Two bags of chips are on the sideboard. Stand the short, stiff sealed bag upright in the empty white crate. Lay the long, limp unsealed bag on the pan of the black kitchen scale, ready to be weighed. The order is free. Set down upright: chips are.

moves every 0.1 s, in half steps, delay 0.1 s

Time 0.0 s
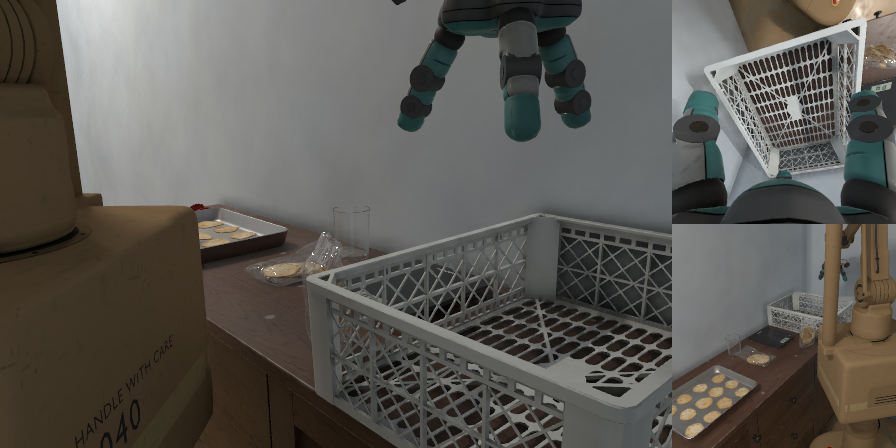C513 R532504362500600500512500599133t500420620i570540620m430540620e441398371

hold
R500506500
R500518500e500518500
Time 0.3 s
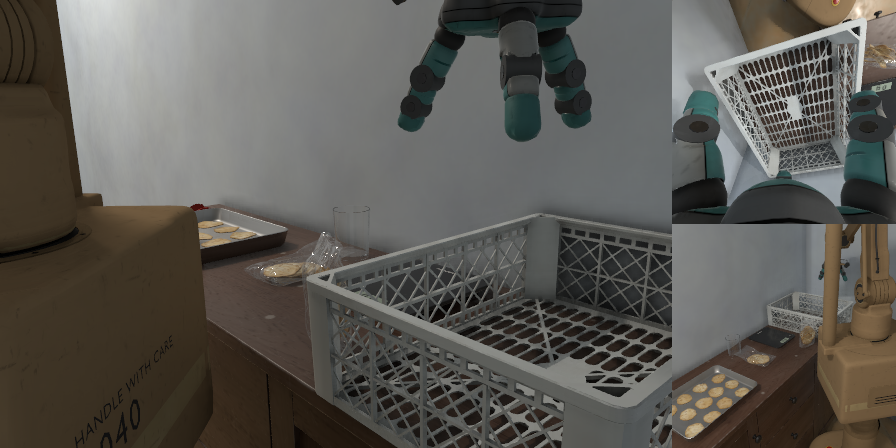C513 R532504362500600500512500599133t500420620i570540620m430540620e441398371

R500534500e500536500
R500544500e500544500
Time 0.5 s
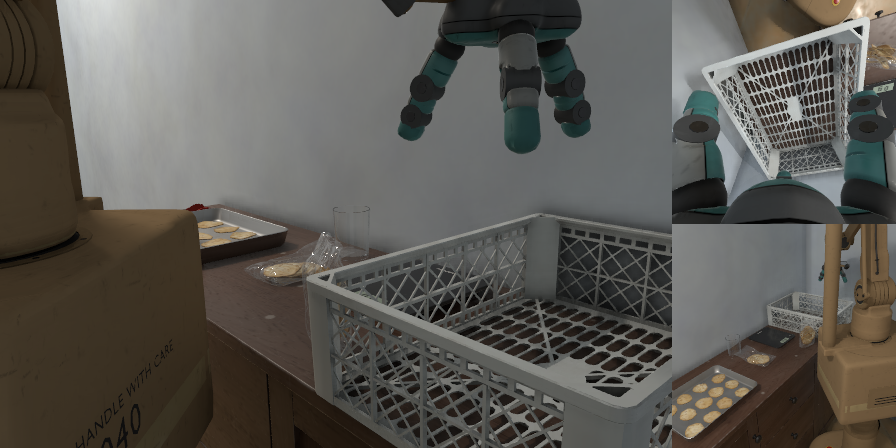C513 R532507362500600500512500599133t500420620i570540620m430540620e442399371

R500544500e503542499
R500538500e497540501
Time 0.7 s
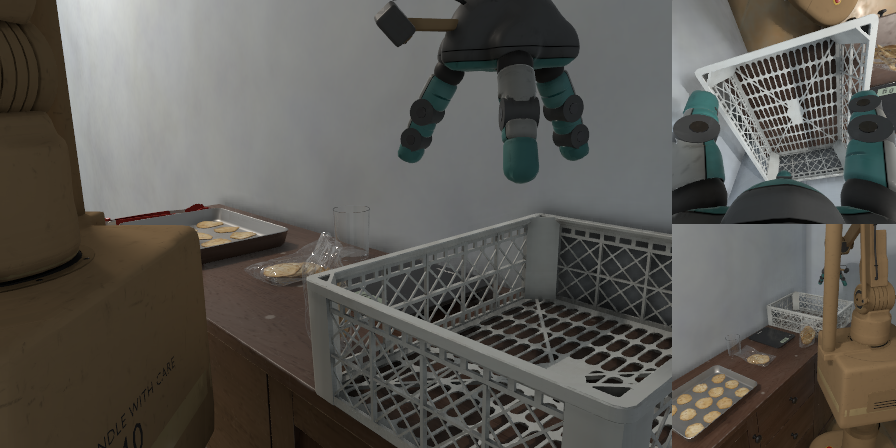C513 R532512362500600500512500599133t500420620i570540620m430540620e442404371

R500524500e493532500
hold
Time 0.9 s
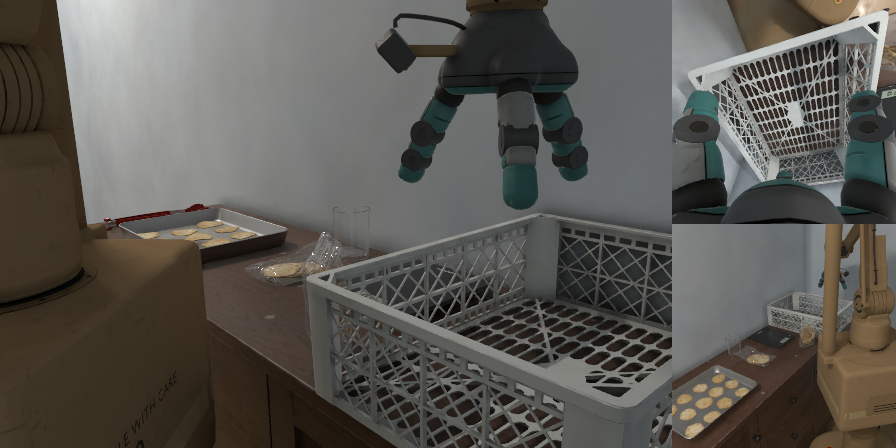C513 R532516362500600500512500599133t500420620i570540620m430540620e442408371

hold
hold
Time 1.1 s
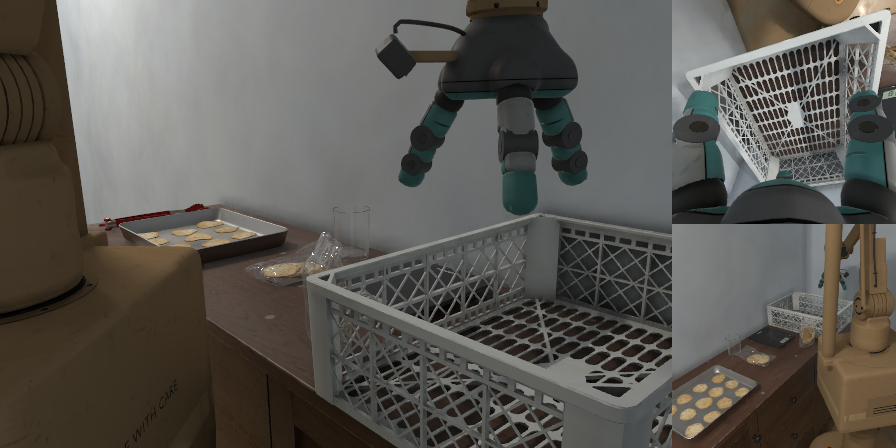C513 R532516362500600500512500599133t500420620i570540620m430540620e441410371

hold
hold
R491502508500490500500t500503500i497498500m503498500
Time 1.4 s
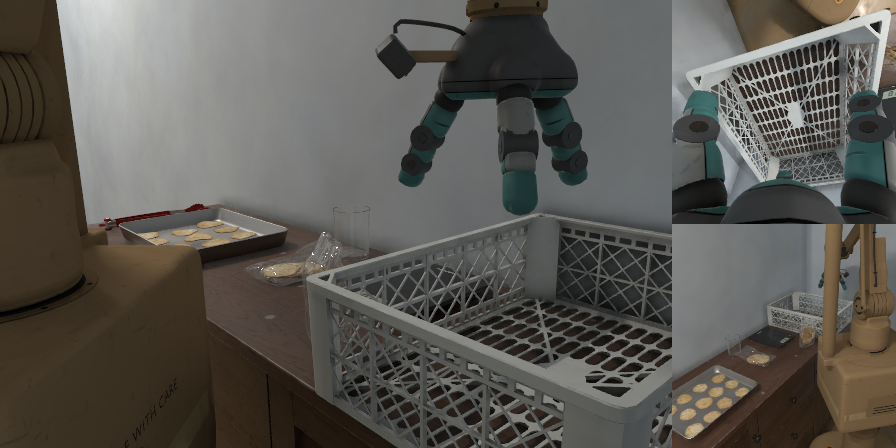C513 R532516362500600500512500599133t500420620i570540620m430540620e441410371

R482504520500478500500t500507500i494497500m506497500
R472506532500464500500t500509500i492496500m508496500
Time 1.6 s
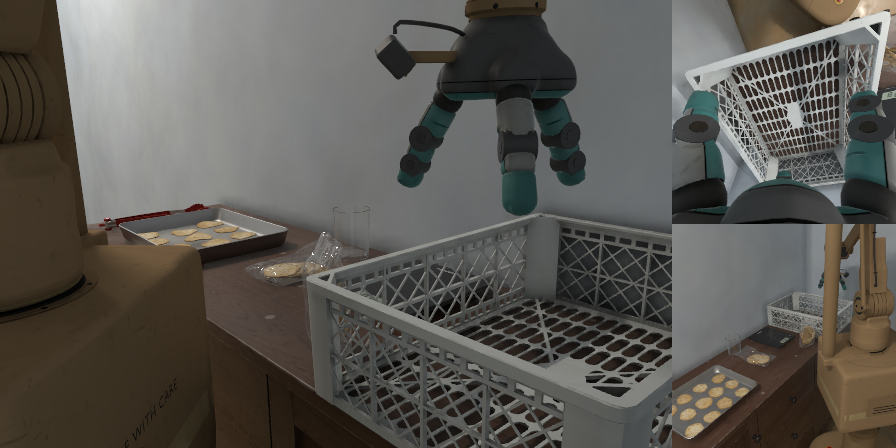C513 R532517363500600500509500600133t500420620i569540620m431540620e441410371

R465510544500450500500t500510499i492495499m508495499
R457512554500438500500t500511499i491495499m509495499
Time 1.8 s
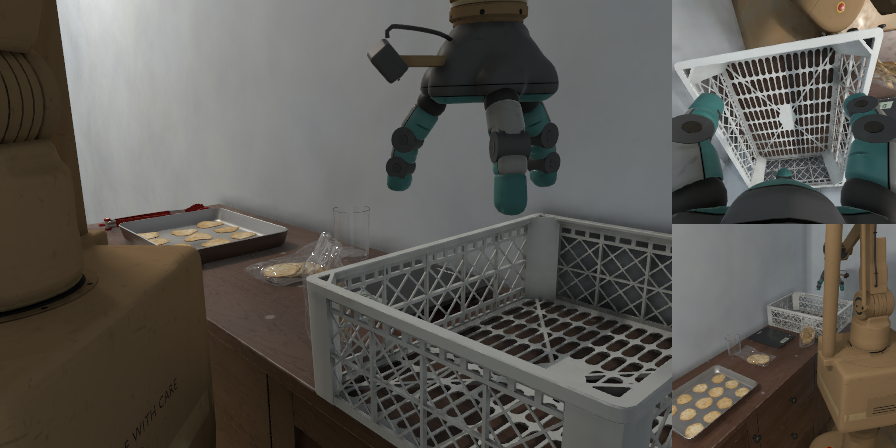C513 R529517366500600500496500600126t500426620i564537620m436537620e439410372

R452512560500432500500t500510500i491495500m509495500
R449514561500428500500t500506501
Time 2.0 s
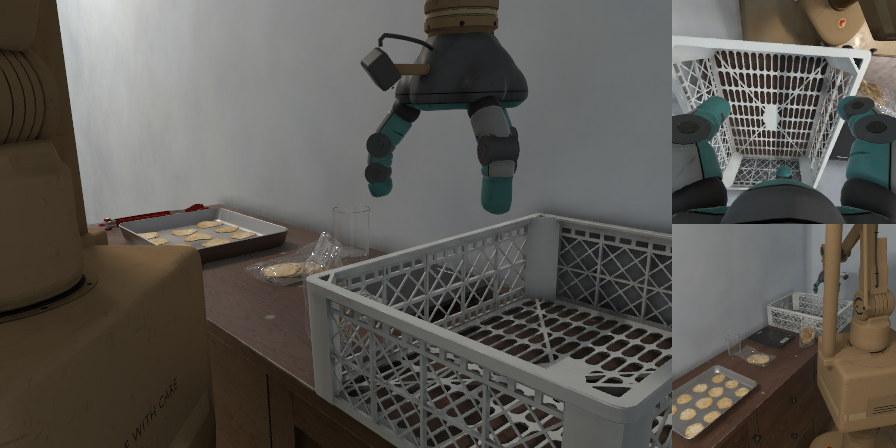C513 R524519372500600500473500596114t500433619i558534620m442534620e436409373

R449516561502426501500t500501500i499500500m501500500
R448516562502428501500t500502500i498499500m502499500
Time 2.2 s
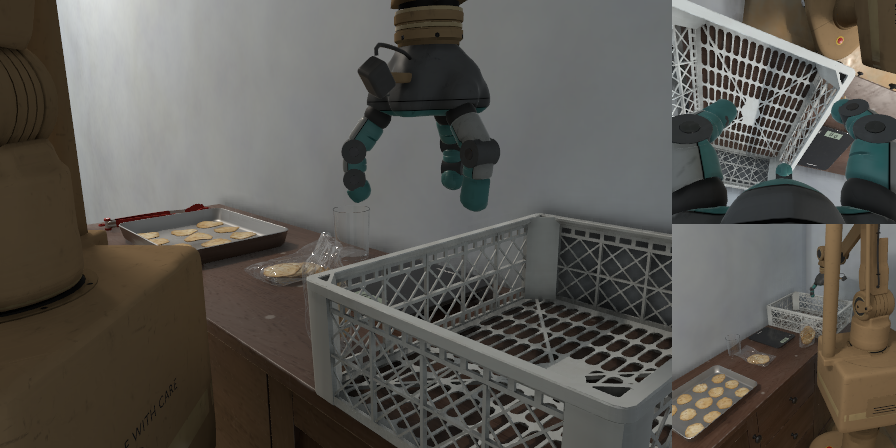C513 R519520379501600499448501585104t500438620i554531620m446531620e432408374

R447516564502430501500t500506500i493496500m507496500
R451514562500428500500t500501500i499500500m501500500
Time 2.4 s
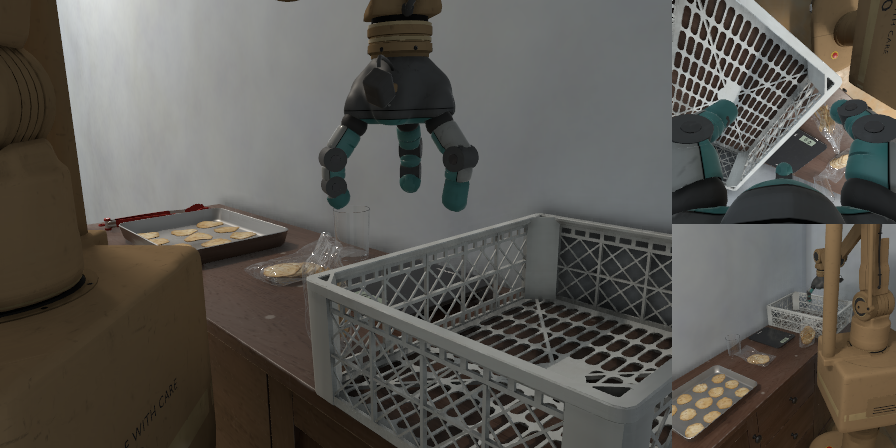C513 R513522386500600500426500568103t500438620i554531620m446531620e430408375

R455514557500428500500t500503500i496498500m504498500
R460516549502432501500t500498500i502501500m498501500
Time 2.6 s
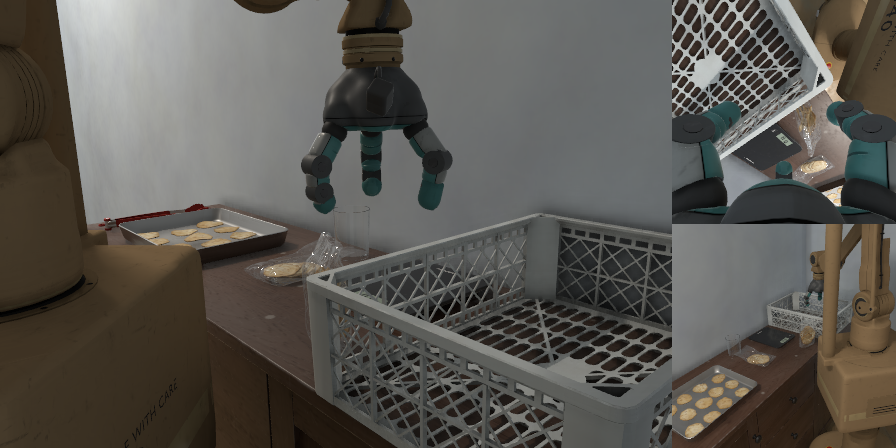C513 R508524393501600499411501545096t500441620i550529620m450529620e427408375

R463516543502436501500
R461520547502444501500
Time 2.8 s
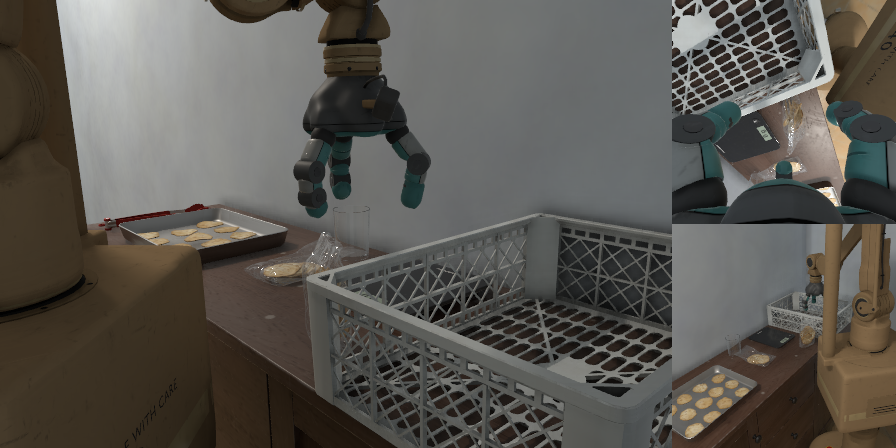C513 R503526398501600499402501520096t500441620i550529620m450529620e426408376

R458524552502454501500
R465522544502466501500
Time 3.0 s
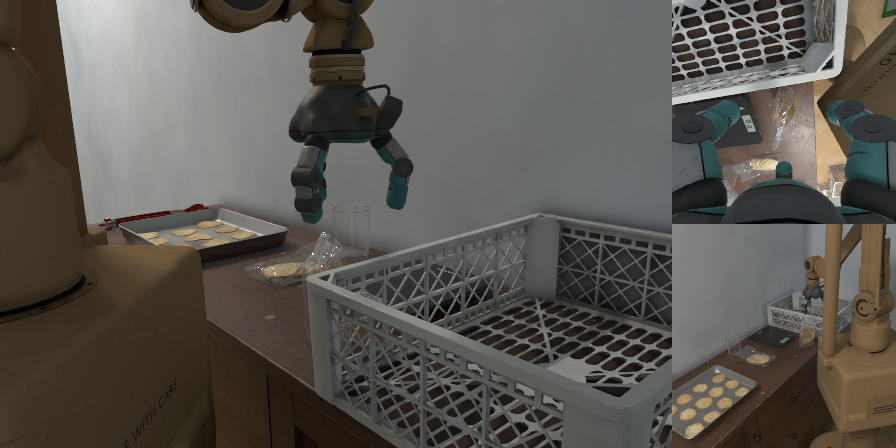C513 R499528403501600500400501498099t500440620i551530620m449530620e426408376

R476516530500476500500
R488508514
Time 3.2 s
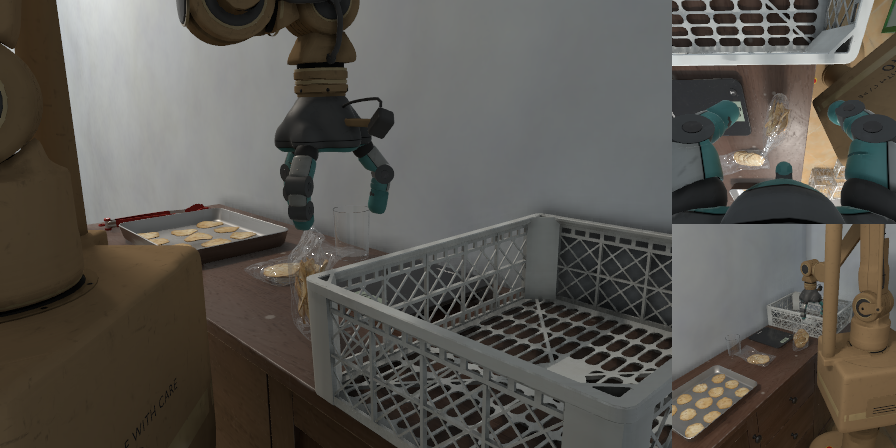C513 R495530409500600500401500484099t500440620i552530620m448530620e427408377

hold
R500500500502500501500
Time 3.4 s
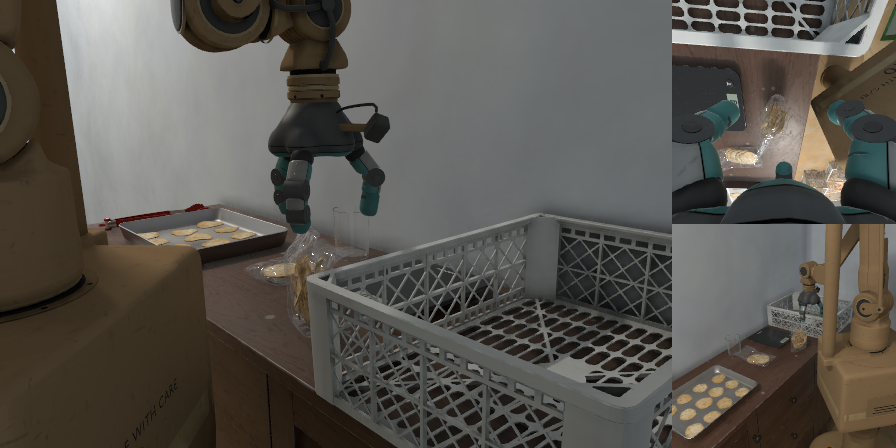C513 R493531410501600499402501479099t500440620i552530620m448530620e428408378

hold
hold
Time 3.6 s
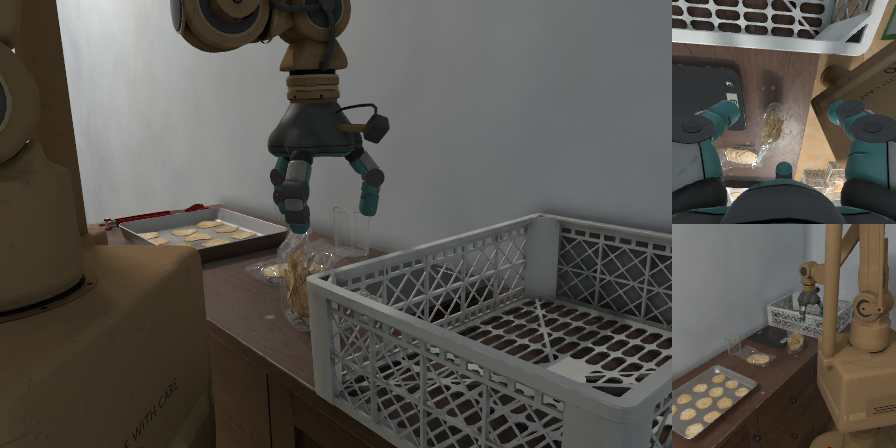C513 R493531410500600500402500479099t500440620i552530620m448530620e428408378

R494500510502500501500
R488500525505498503500
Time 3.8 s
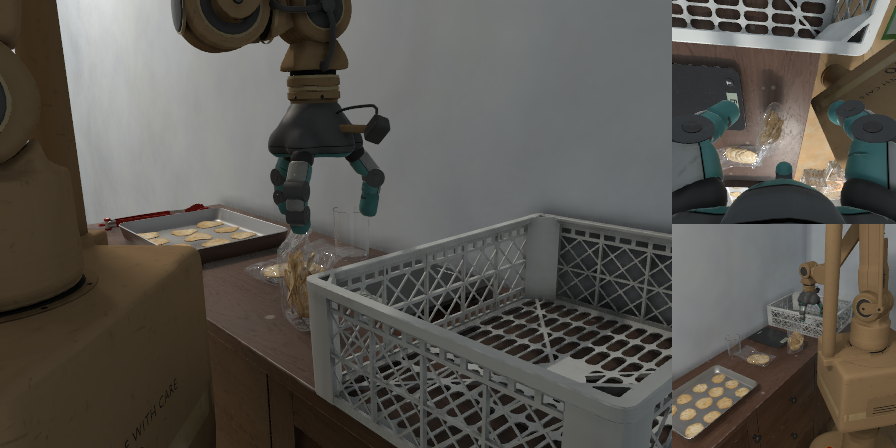C513 R493532410500600500402500479099t500440620i552530620m448530620e428408378

R478500545509494505500
R471502557511492504500
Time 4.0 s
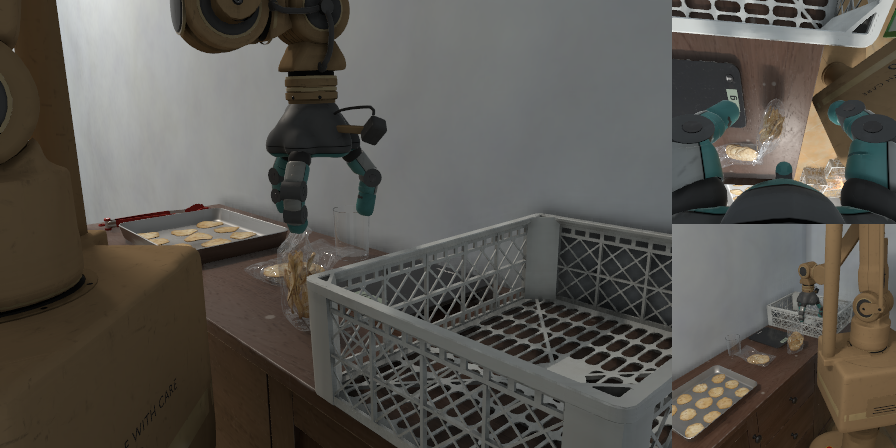C513 R492532413499600502402500478099t500440620i552530620m448530620e428408378

R468506563513492505500
R469510561513490505500
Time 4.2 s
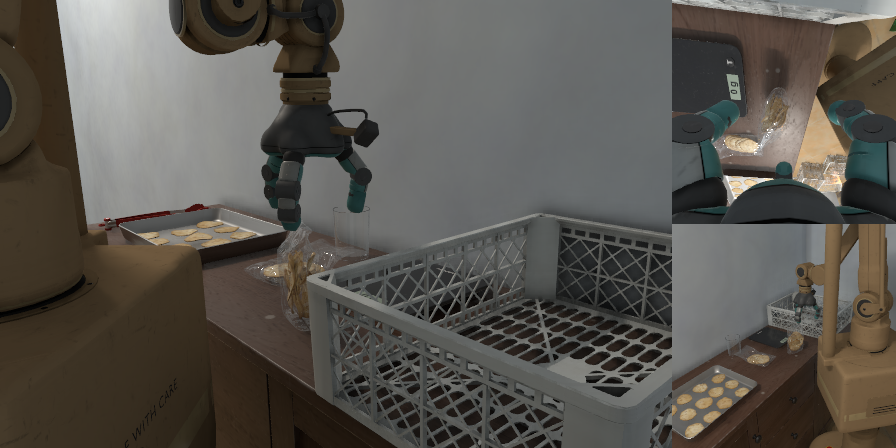C513 R489532419498600506403499475099t500440620i552530620m448530620e428408379

R479526548510494503500
R486542531506498501500
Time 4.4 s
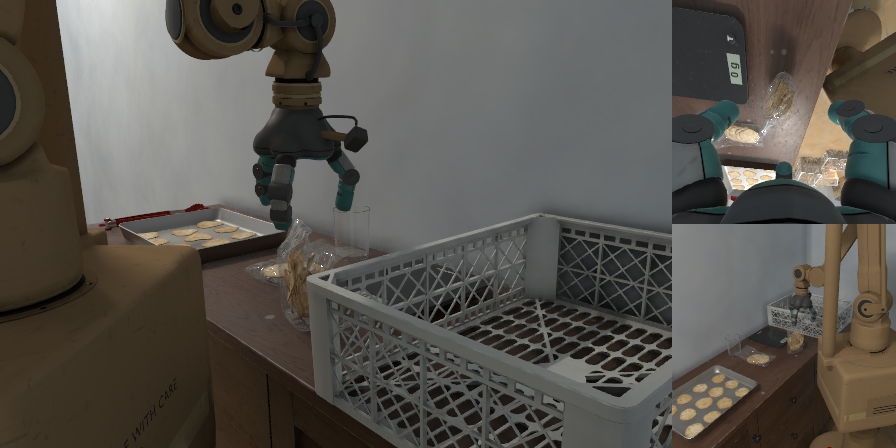C513 R486533426495599510404498471099t500440620i552530620m448530620e430408381

R494554515
R497558505
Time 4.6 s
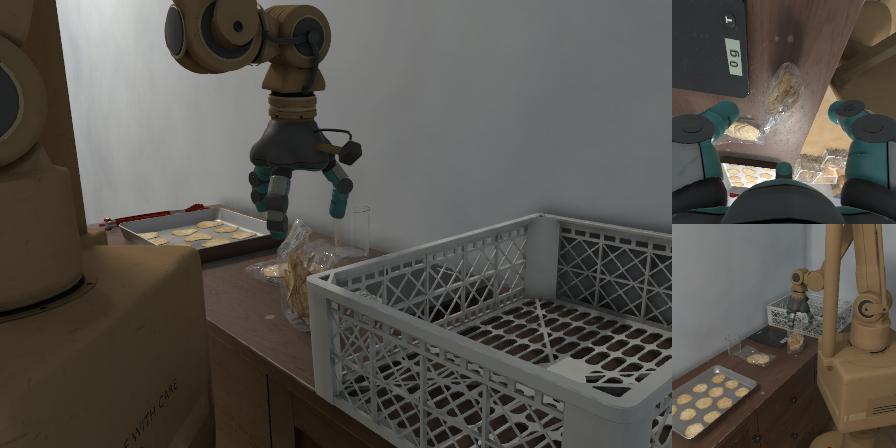C513 R484538430495599512404499471099t500440620i552530620m448530620e435409385

R500550500
R500536500
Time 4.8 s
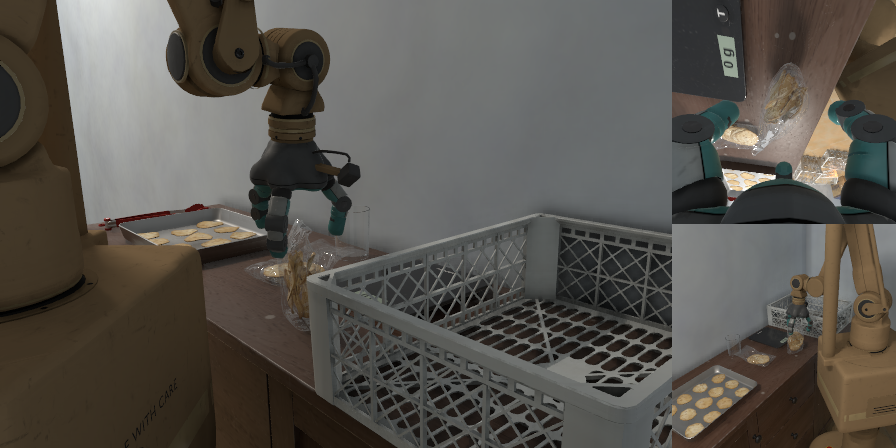C513 R484544430495599513404499471099t500440620i552530620m448530620e442412390

R498518499
hold
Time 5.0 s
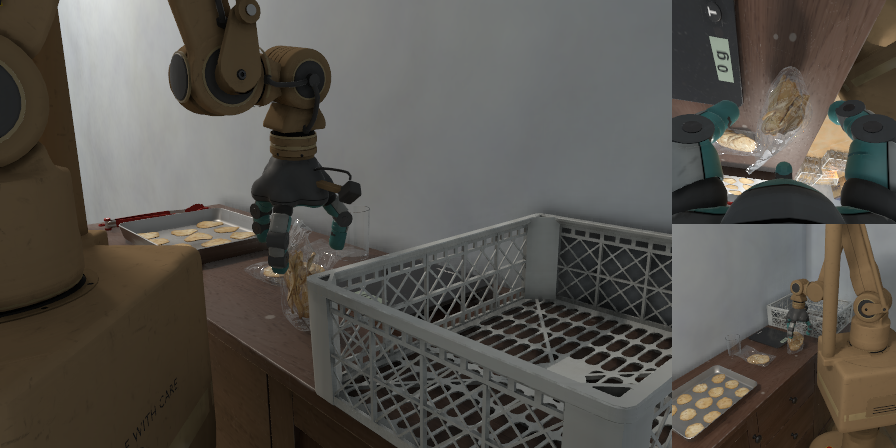C513 R484548430495599513404499471099t500440620i552530620m448530620e446414394

hold
hold
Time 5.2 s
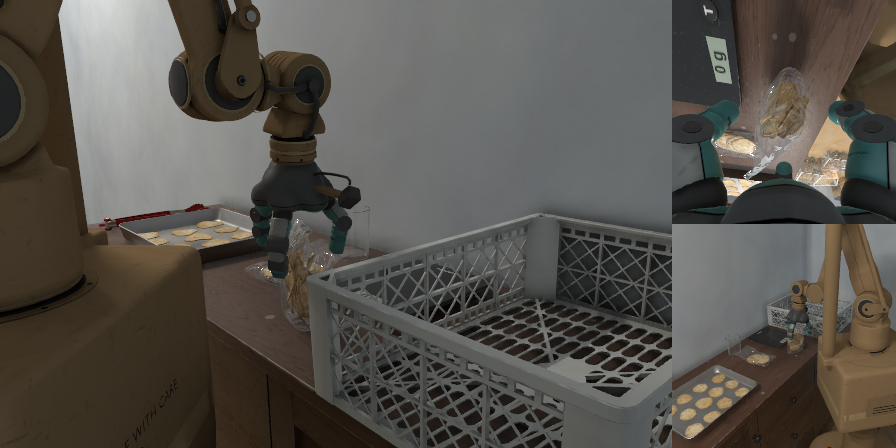C513 R484549430495599513404499471099t500440620i552530620m448530620e447415395

Rt500501500i499500500m501500500
Rt500504500i496498500m504498500
Rt500508500i493496500m507496500
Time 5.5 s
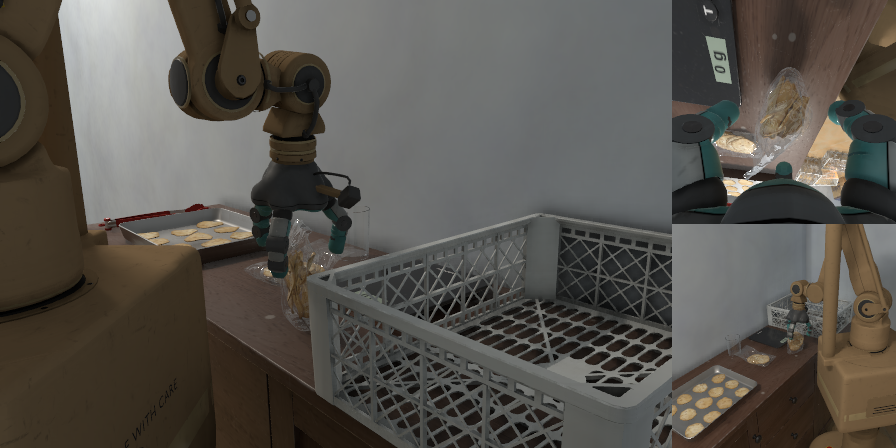C513 R484549430495599513404499471099t500440620i552530620m448530620e447415394

Rt500510500i491495500m509495500
Rt500511500i490494500m510494500
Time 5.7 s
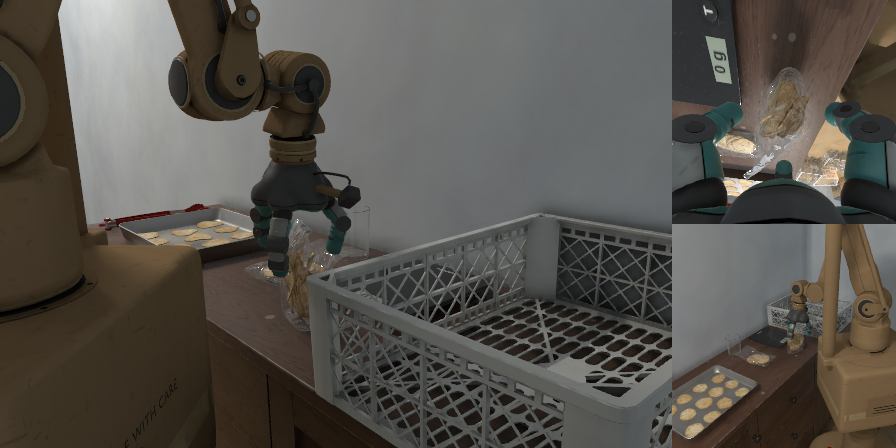C513 R484549430495599513404499471090t500445620i548528620m452528620e447415394

Rt500512500i490494500m510494500
Rt500512500i490494500m510494500
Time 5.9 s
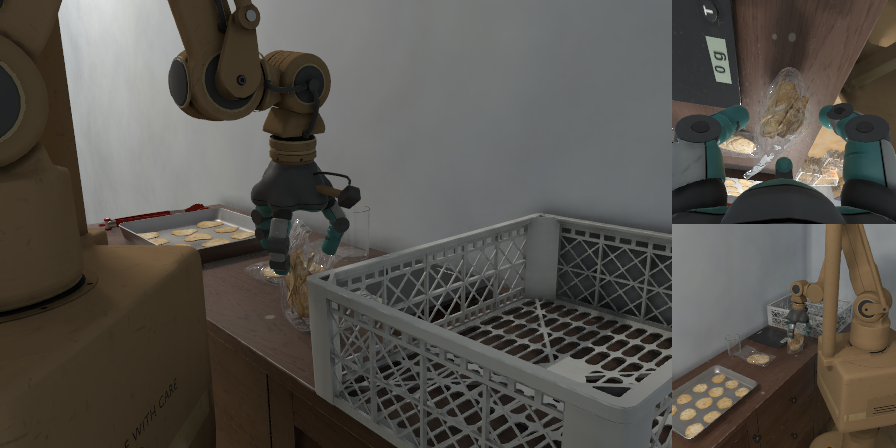C513 R484549430495599513404499471077t500451620i542524620m458524620e447415394

Rt500512500i489494500m511494500
Rt500511499i489494499m511494499
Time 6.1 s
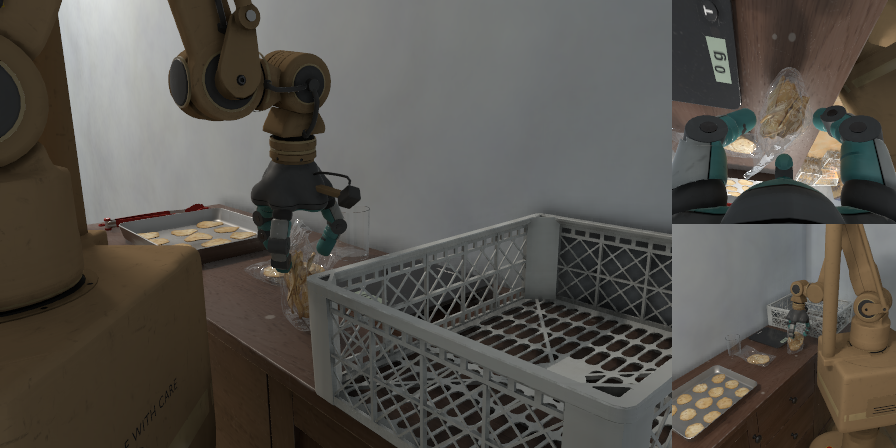C513 R484549430495599513404499471063t500459620i537521620m463521620e447415394

Rt500511499i489494499m511494499
Rt500512499i489493499m511494499
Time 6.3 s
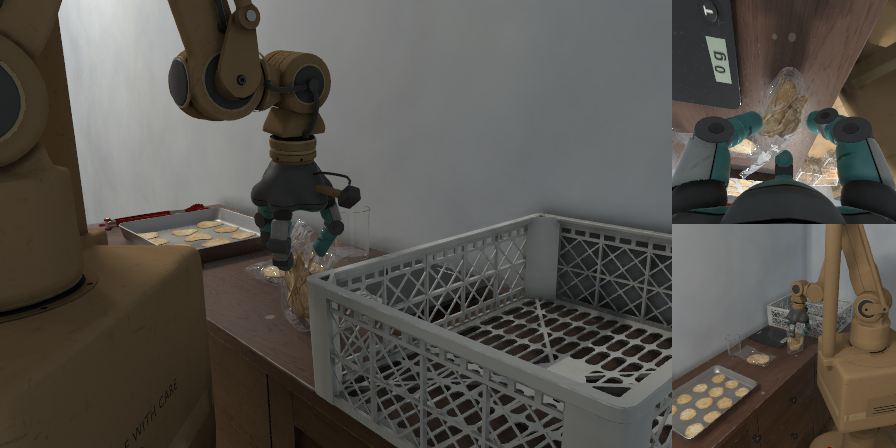C513 R484549430495599513404499471050t500465620i531518620m469518620e447415394

Rt500502499i497498499m503499499
Rt500504498i494497497m505497497
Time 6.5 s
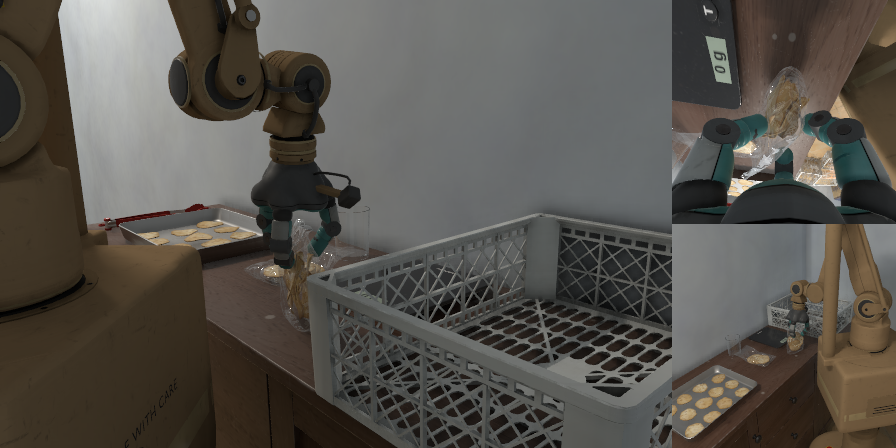C513 R484549430495599513404499471039t500471620i526515620m474515620e447415394

Rt500504498i495497497m505497497
R500496500
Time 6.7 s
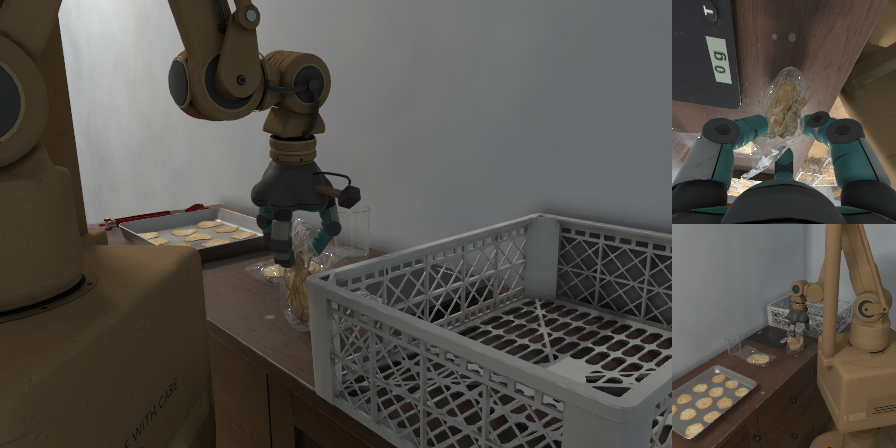C513 R484549430495599513404499471038t500471619i525515619m475515619e447415394

R500482500
R500462500m503498499
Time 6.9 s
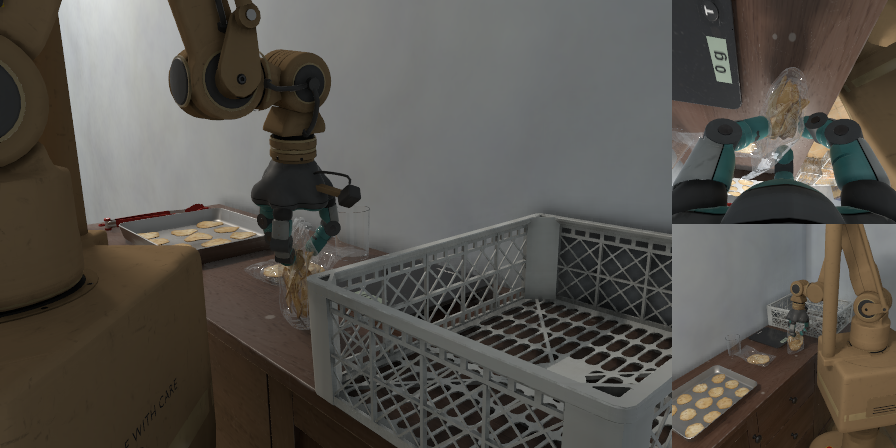C513 R484548430495599513404499471034t500473618i524514618m476514618e447414394

R501438498t500502500
R504418498
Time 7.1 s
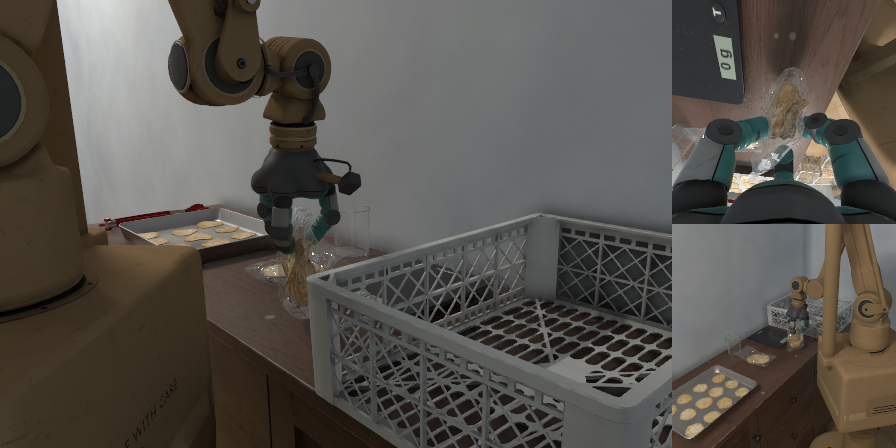C513 R484543430495599512404499470033t500473618i523514618m477513618e443412391

R508410493
R512412491
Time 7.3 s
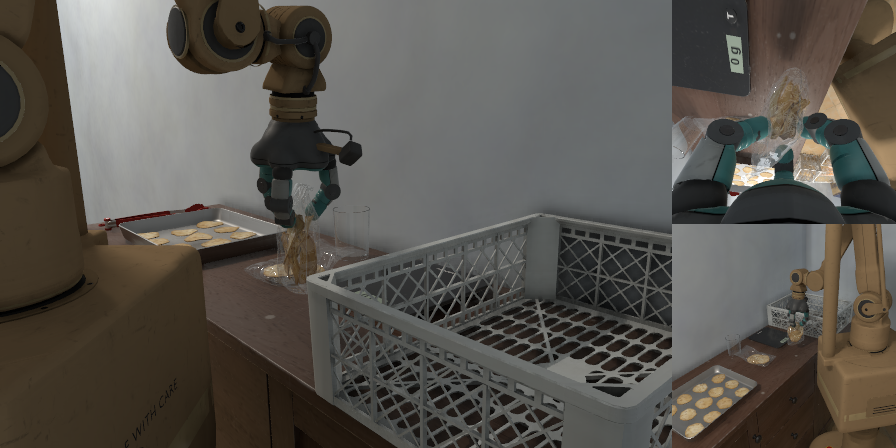C513 R484534430495599512404498470032t500474619i523513618m477513618e433409384

R512432491
R509454492
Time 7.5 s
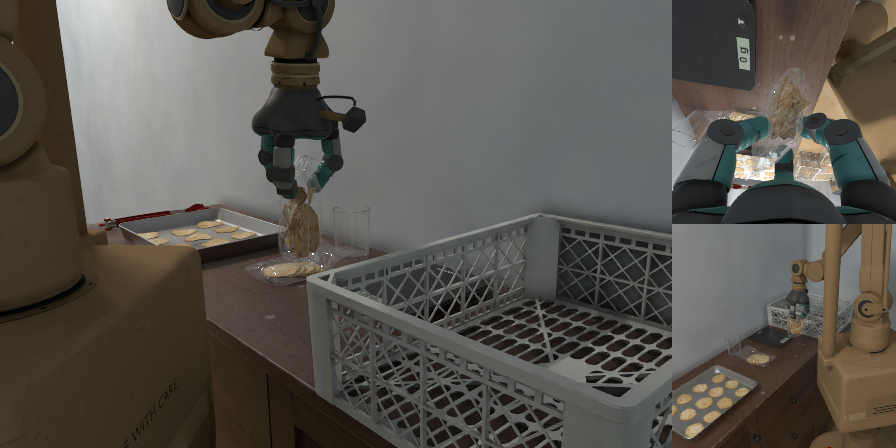C513 R486525429495599512404498470032t500474619i523513618m477513618e424408378

R506476497
hold
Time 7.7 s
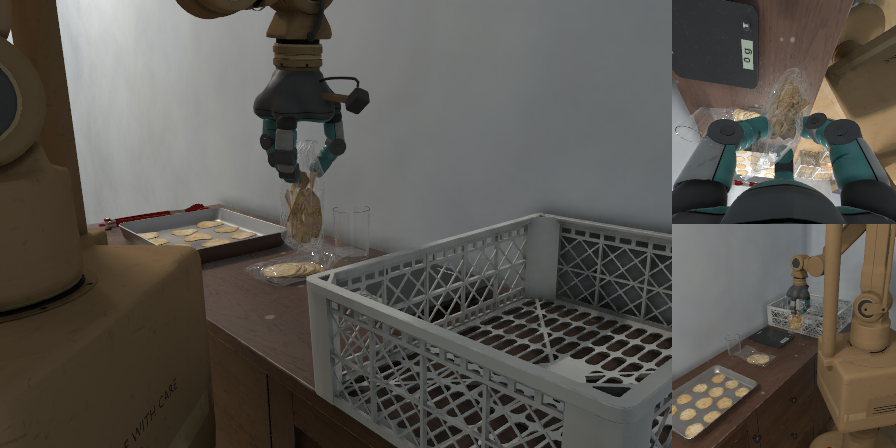C513 R487521428495599512404499471032t500474619i523513618m477513618e420407374

hold
hold
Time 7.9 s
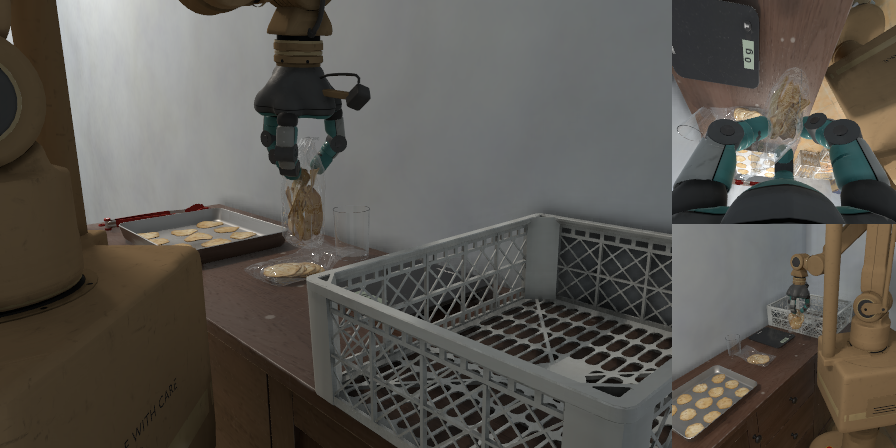C513 R487520428495599513404499471032t500474619i523513618m477513618e419407374

hold
hold
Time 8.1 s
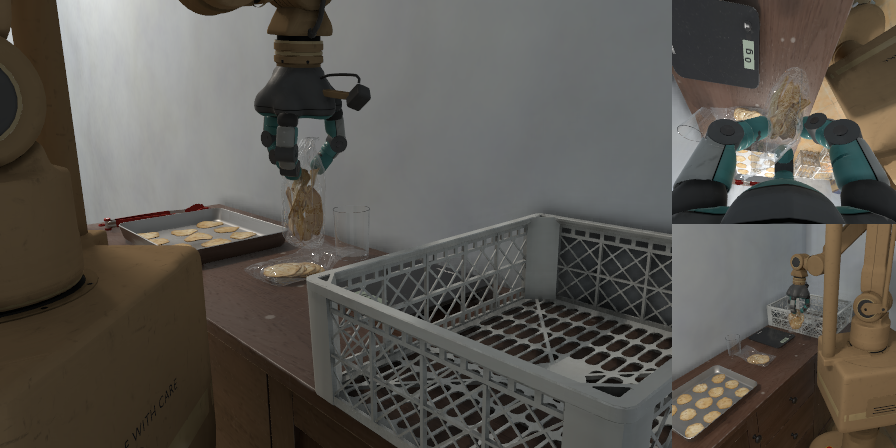C513 R487520428495599513404499471032t500474619i523513618m477513618e419407374

hold
hold
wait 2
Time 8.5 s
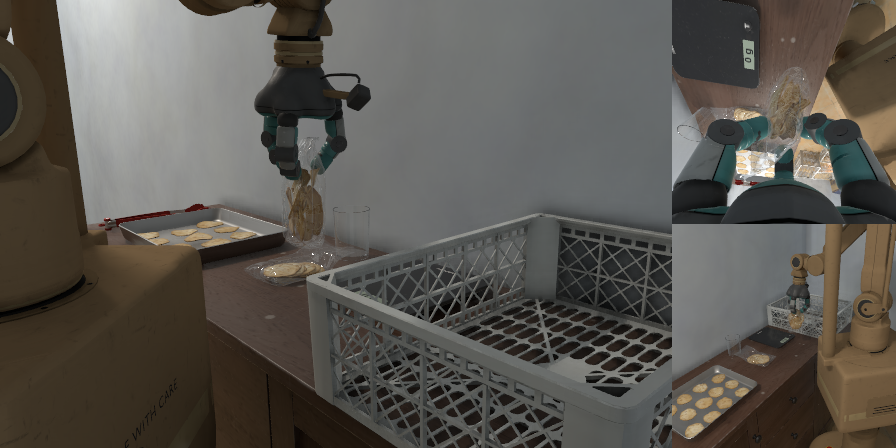C513 R487520428495599513404499471032t500474619i523513618m477513618e420407374

hold
hold
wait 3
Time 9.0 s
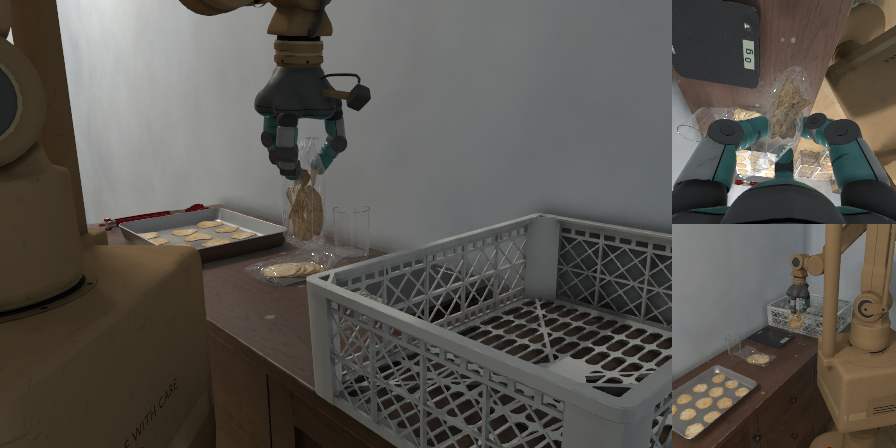C513 R487520428495599513404499471032t500474619i523513618m477513618e420407374

hold
hold
